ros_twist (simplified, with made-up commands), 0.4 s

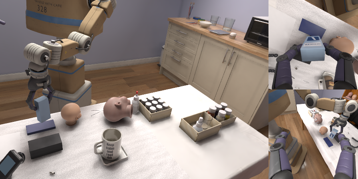R 382 -112 403, -26 88 -41, 95 31 7, 126, tips 0 -74 146, 0 74 147. L 516 200 149, -4 -10 -99, -95 32 1, 42, tips 0 29 146, 0 -30 146. Camera 1093 707 676, -84 -17 -51, -26 96 11

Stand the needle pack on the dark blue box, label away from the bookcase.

right_twist: {linear: {x: 0.000, y: 0.000, z: 0.000}, angular: {x: 0.00, y: 0.00, z: 0.00}}
right_gripper: {position: 0.126}
right_thumb: {thumb_x: 0.000, thumb_y: 0.000, thumb_z: 0.000}
right_index: {index_x: 0.000, index_y: 0.000, index_z: 0.000}
left_twist: {linear: {x: -0.011, y: -0.056, z: -0.041}, angular: {x: -0.01, y: -0.01, z: -0.69}}
left_gripper: {position: 0.028}
left_thumb: {thumb_x: 0.000, thumb_y: 0.000, thumb_z: 0.000}
left_index: {index_x: 0.000, index_y: 0.000, index_z: 0.000}
